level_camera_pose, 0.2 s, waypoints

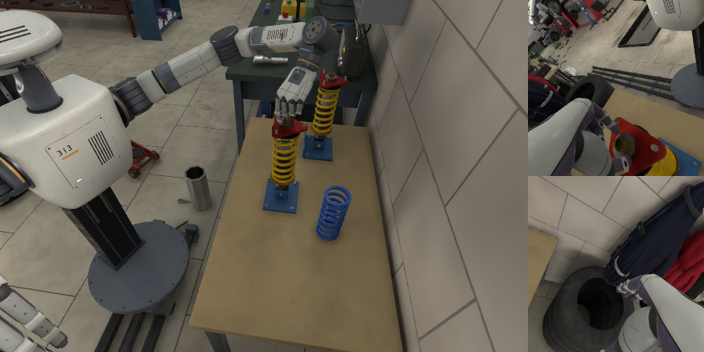R -273 346 112, 0 100 0, 86 0 -52, 96, tips 15 -12 123, 21 106 124, 4 106 125, -13 107 122, -28 104 102. L 67 486 691, 0 100 0, 62 0 79, 20, tips 15 -22 124, 15 -72 125, 7 -43 65, -10 -40 59, -22 -40 54. Base. Camera 840, 0 73 69, 100 0 0
R432586278500600500586500448096t500500500i500500500m500500500r500500500l500500500 L517622423500600500562500579020t500500500i500500500m500500500r500500500l500500500 B500500500

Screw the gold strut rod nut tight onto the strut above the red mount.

L517621423500600500521500598019t500499500m499500506r500500504l501502503
